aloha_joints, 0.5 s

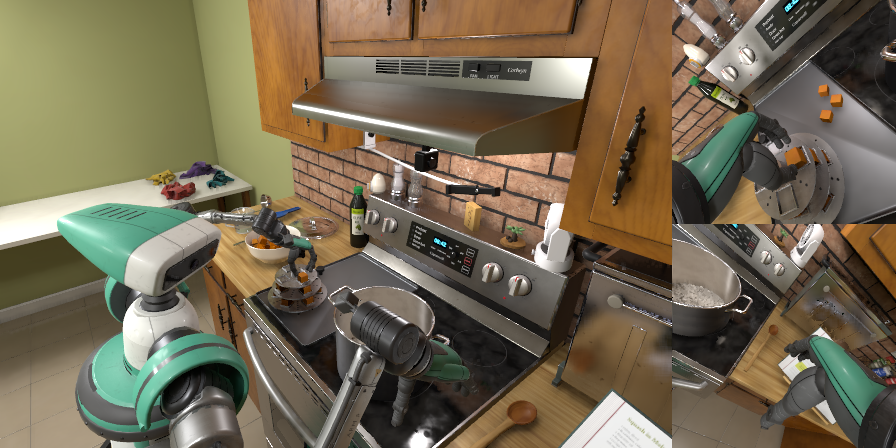R joints -50 80 111 105 95 -105 6, 329 -497 284, 0 0 -100, 100 0 0, 96, tips 15 -12 123, 21 106 124, 4 106 125, -13 107 122, -28 104 102. L joints 117 58 -90 123 73 -83 67, 484 157 137, 0 0 -100, -100 -3 0, 33, tips 15 -22 124, 23 -70 126, 6 -70 125, -10 -42 57, -22 -41 52. Torso joints 231. Base. Camera -17 -777 784, 51 75 -42, 82 -57 -3
[2.039, 1.014, -1.579, 2.143, 1.271, -1.444, 1.172, 0.34, 0.015, -0.022, 0.124, 0.023, -0.070, 0.126, 0.006, -0.070, 0.125, -0.010, -0.042, 0.057, -0.022, -0.041, 0.052, -0.871, 1.391, 1.929, 1.834, 1.659, -1.832, 0.098, 1.00, 0.015, -0.012, 0.123, 0.021, 0.106, 0.124, 0.004, 0.106, 0.125, -0.013, 0.107, 0.122, -0.028, 0.104, 0.102, 0.231, 0.000, 0.000, 0.000]

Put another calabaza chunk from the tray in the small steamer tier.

[2.012, 0.723, -1.567, 1.715, 1.370, -1.273, 0.802, 0.38, 0.015, -0.021, 0.124, 0.024, -0.073, 0.126, 0.006, -0.073, 0.125, -0.010, -0.041, 0.065, -0.022, -0.039, 0.057, -0.869, 1.393, 1.932, 1.833, 1.659, -1.835, 0.099, 1.00, 0.015, -0.012, 0.123, 0.021, 0.106, 0.124, 0.004, 0.106, 0.125, -0.013, 0.107, 0.122, -0.028, 0.104, 0.102, 0.230, 0.000, 0.000, 0.000]
